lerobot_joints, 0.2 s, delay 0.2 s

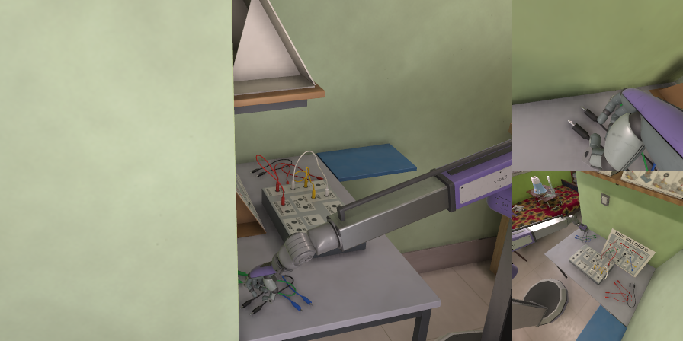R joints 19 77 305 -30 -54 68, 840 -335 831, 9 7 -99, 31 -95 -4, 5, tips 18 30 104, 18 65 105, 6 37 86, -9 31 78, -18 32 70. Torso joints 714. Base. Camera 1617 687 1928, -53 -71 -47, -80 60 0
{"j1.pos": 18.9, "j2.pos": 76.7, "j3.pos": 304.9, "j4.pos": -30.3, "j5.pos": -54.2, "j6.pos": 68.4, "grip.pos": 6, "thumb_x.pos": 17.8, "thumb_y.pos": 30.2, "thumb_z.pos": 104.0, "index_x.pos": 18.1, "index_y.pos": 64.7, "index_z.pos": 105.3, "middle_x.pos": 6.4, "middle_y.pos": 36.5, "middle_z.pos": 86.4, "ring_x.pos": -8.9, "ring_y.pos": 31.2, "ring_z.pos": 78.1, "little_x.pos": -18.3, "little_y.pos": 32.2, "little_z.pos": 69.9, "t1.pos": 713.9, "forward.pos": 0.0, "left.pos": 0.0, "turn_left.pos": 0.0}

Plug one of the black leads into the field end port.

{"j1.pos": 18.5, "j2.pos": 74.6, "j3.pos": 321.6, "j4.pos": -30.7, "j5.pos": -51.9, "j6.pos": 68.6, "grip.pos": 6, "thumb_x.pos": 17.8, "thumb_y.pos": 29.5, "thumb_z.pos": 103.5, "index_x.pos": 18.1, "index_y.pos": 64.5, "index_z.pos": 105.3, "middle_x.pos": 6.3, "middle_y.pos": 35.8, "middle_z.pos": 86.9, "ring_x.pos": -9.1, "ring_y.pos": 31.2, "ring_z.pos": 77.6, "little_x.pos": -18.2, "little_y.pos": 32.5, "little_z.pos": 70.7, "t1.pos": 713.9, "forward.pos": 0.2, "left.pos": 0.2, "turn_left.pos": 0.0}
